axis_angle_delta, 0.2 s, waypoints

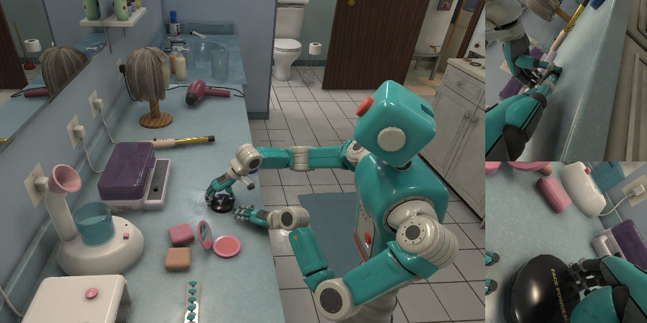R 448 -187 830, 8 3 -100, 96 26 9, 63, tips 9 -13 78, 14 63 83, 2 59 83, -8 57 80, -18 58 72. L 351 -116 798, 26 -22 -94, -72 61 -34, 18, tips 37 -69 49, 17 -95 64, 3 -99 70, -12 -96 64, -26 -81 57. Camera 452 565 1483, -7 -83 -56, -100 7 3

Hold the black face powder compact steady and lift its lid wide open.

right position: 0.0 0.0 0.0; rotation: -0.05 0.16 0.99 0.1; gripper: 5.0; thumb: -0.1 0.5 0.1; index: 0.0 -0.9 0.1; middle: 0.0 -0.9 -0.1; ring: 0.0 0.0 0.0
left position: 0.2 -0.1 -0.1; rotation: -0.58 -0.82 0.00 0.5; gripper: 1.8; thumb: 0.0 0.0 0.0; index: 0.0 0.0 0.0; middle: 0.0 -0.2 -0.3; ring: 0.0 0.0 0.0; little: 0.0 0.0 -0.1
